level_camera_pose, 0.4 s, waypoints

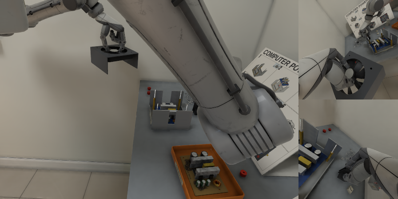R 233 400 662, 0 100 0, -4 0 100, 6, tips 16 36 134, 26 58 135, 7 59 135, -11 43 71. L -134 230 798, -1 100 0, -96 -1 -28, 22, tips 14 -24 134, 16 -75 135, 7 -49 67, -11 -47 60. Base. Camera 438, 3 50 86, 100 -7 0
R558600415500600500496500600006t500500500i500500500m500500500r500500500 L467557450499600500404499472022t500500500i500500500m500500500r500500500 B500500500

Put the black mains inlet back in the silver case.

R558594415500600500496500600000t501514496i499492497m499493497r500500496 L467557450500600500404500473006t491471490i504528490m500501501
